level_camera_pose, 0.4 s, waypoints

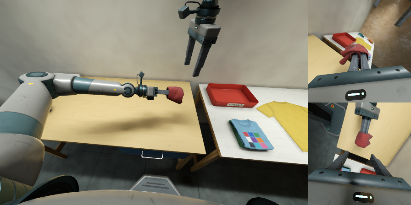R 169 243 430, 1 100 0, -16 0 99, 89. L 117 401 432, 97 20 13, 23 -63 -74, 8. Base. Head 5 48. Camera 1473, 0 75 67, 100 0 0
R542561357501600500484500599089 L529600358597520513523437426008 B500500500 E500500

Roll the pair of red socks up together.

L529600358597522513521456413007
